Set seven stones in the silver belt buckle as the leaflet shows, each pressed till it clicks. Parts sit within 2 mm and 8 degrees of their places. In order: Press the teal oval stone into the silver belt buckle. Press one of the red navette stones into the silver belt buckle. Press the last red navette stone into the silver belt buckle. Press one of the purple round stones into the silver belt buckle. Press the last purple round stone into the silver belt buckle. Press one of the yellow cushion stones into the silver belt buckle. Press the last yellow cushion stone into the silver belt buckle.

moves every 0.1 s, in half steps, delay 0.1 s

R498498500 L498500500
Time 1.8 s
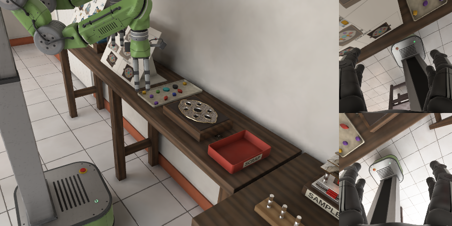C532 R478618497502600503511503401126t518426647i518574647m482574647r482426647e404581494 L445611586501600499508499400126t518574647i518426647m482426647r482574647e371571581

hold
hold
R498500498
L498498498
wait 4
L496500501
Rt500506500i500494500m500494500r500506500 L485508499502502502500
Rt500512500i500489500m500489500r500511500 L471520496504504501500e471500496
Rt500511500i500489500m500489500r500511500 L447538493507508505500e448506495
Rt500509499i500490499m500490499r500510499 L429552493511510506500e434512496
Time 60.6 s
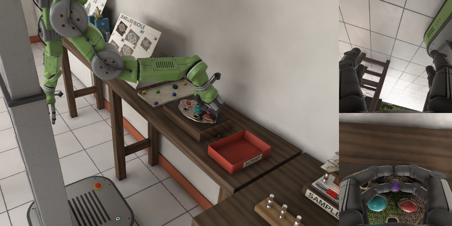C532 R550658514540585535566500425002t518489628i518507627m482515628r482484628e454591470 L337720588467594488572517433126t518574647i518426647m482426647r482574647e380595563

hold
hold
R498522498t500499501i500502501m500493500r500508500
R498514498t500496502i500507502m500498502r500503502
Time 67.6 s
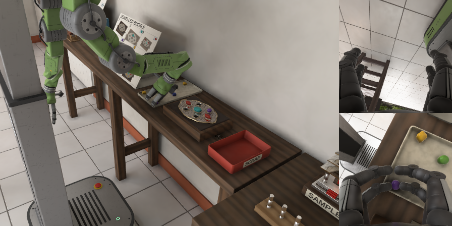C532 R486669545454586524547500588001t518489628i518506627m482515631r482485631e459591481 L337720588467594488572517433126t518574647i518426647m482426647r482574647e380596562

R500484498r500509495
R500472498
R500464498
R498460498
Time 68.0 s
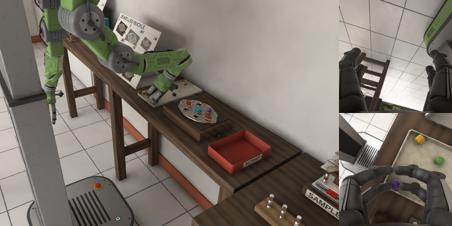C532 R486664545455586524547500588001t518489628i518506627m482514631r482485631e459591481 L337720588467594488572517433126t518574647i518426647m482426647r482574647e380596562

R500462498
R500472498
R500484500m500492496
hold
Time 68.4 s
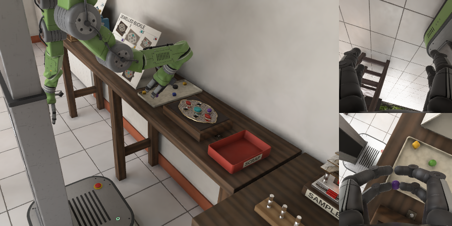C532 R486658545455586524547500588001t518489628i518506627m482514631r482485631e458590480 L337720588467594488572517433126t518574647i518426647m482426647r482574647e380596562

R500498498
hold
R500498498
hold
R500490498500502500500
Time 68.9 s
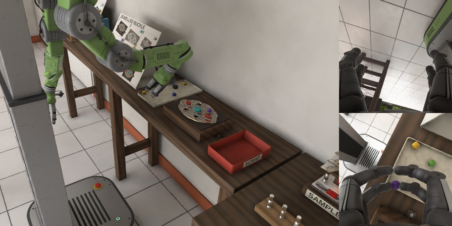C532 R486657545454586524547500588001t518489628i518506627m482514631r482485631e458590480 L337720588467594488572517433126t518574647i518426647m482426647r482574647e380596562

R500478498500506500500
R504468499500514500500
R509466502500524500500
R513470501500534500500
